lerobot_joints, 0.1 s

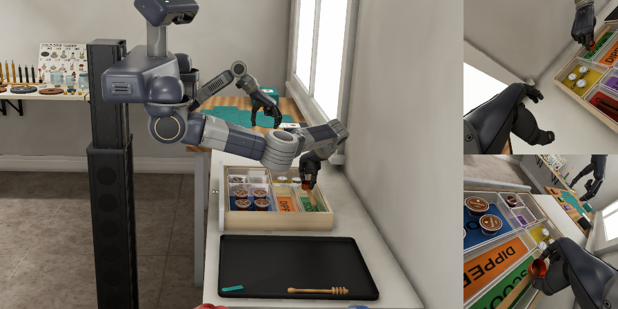R joints -2 77 -82 43 110 -74 -74, 521 102 869, 1 0 -100, -38 93 -1, 21, tips 15 23 124, 15 72 125, 6 45 62, -10 43 56, -22 41 51. L joints 93 62 -58 106 77 -90 -15, 397 421 982, 0 0 -100, -97 26 0, 70, tips 15 -4 124, 24 -89 126, 6 -89 125, -10 -40 66, -21 -39 60. Torso joints 541. Base. Camera 211 -1525 1531, 3 94 -33, 100 -2 2
{"right_j1.pos": -1.7, "right_j2.pos": 77.3, "right_j3.pos": -81.7, "right_j4.pos": 42.9, "right_j5.pos": 110.4, "right_j6.pos": -73.6, "right_j7.pos": -74.4, "right_grip.pos": 21, "right_thumb_x.pos": 15.4, "right_thumb_y.pos": 23.1, "right_thumb_z.pos": 124.0, "right_index_x.pos": 15.4, "right_index_y.pos": 72.1, "right_index_z.pos": 125.1, "right_middle_x.pos": 6.5, "right_middle_y.pos": 45.2, "right_middle_z.pos": 62.3, "right_ring_x.pos": -10.1, "right_ring_y.pos": 42.9, "right_ring_z.pos": 56.0, "right_little_x.pos": -21.8, "right_little_y.pos": 41.3, "right_little_z.pos": 51.0, "left_j1.pos": 93.3, "left_j2.pos": 61.8, "left_j3.pos": -57.8, "left_j4.pos": 105.9, "left_j5.pos": 77.3, "left_j6.pos": -89.7, "left_j7.pos": -14.8, "left_grip.pos": 73, "left_thumb_x.pos": 15.0, "left_thumb_y.pos": -3.9, "left_thumb_z.pos": 124.5, "left_index_x.pos": 24.0, "left_index_y.pos": -89.3, "left_index_z.pos": 125.7, "left_middle_x.pos": 6.3, "left_middle_y.pos": -89.4, "left_middle_z.pos": 125.3, "left_ring_x.pos": -9.6, "left_ring_y.pos": -40.3, "left_ring_z.pos": 66.0, "left_little_x.pos": -21.4, "left_little_y.pos": -39.4, "left_little_z.pos": 59.5, "t1.pos": 540.6, "forward.pos": 0.0, "left.pos": 0.0, "turn_left.pos": 0.0}

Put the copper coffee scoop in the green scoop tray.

{"right_j1.pos": -2.7, "right_j2.pos": 74.6, "right_j3.pos": -81.1, "right_j4.pos": 40.3, "right_j5.pos": 109.7, "right_j6.pos": -72.8, "right_j7.pos": -77.6, "right_grip.pos": 6, "right_thumb_x.pos": 16.6, "right_thumb_y.pos": 38.7, "right_thumb_z.pos": 120.0, "right_index_x.pos": 17.3, "right_index_y.pos": 55.1, "right_index_z.pos": 120.9, "right_middle_x.pos": 6.5, "right_middle_y.pos": 44.4, "right_middle_z.pos": 62.9, "right_ring_x.pos": -10.2, "right_ring_y.pos": 43.2, "right_ring_z.pos": 55.8, "right_little_x.pos": -21.3, "right_little_y.pos": 40.9, "right_little_z.pos": 51.3, "left_j1.pos": 93.3, "left_j2.pos": 61.8, "left_j3.pos": -57.8, "left_j4.pos": 105.9, "left_j5.pos": 77.3, "left_j6.pos": -89.7, "left_j7.pos": -14.8, "left_grip.pos": 74, "left_thumb_x.pos": 15.1, "left_thumb_y.pos": -3.8, "left_thumb_z.pos": 124.4, "left_index_x.pos": 24.0, "left_index_y.pos": -89.5, "left_index_z.pos": 125.7, "left_middle_x.pos": 6.2, "left_middle_y.pos": -89.9, "left_middle_z.pos": 125.2, "left_ring_x.pos": -9.7, "left_ring_y.pos": -40.4, "left_ring_z.pos": 66.2, "left_little_x.pos": -21.2, "left_little_y.pos": -39.4, "left_little_z.pos": 59.5, "t1.pos": 540.6, "forward.pos": -0.2, "left.pos": 0.1, "turn_left.pos": 0.0}
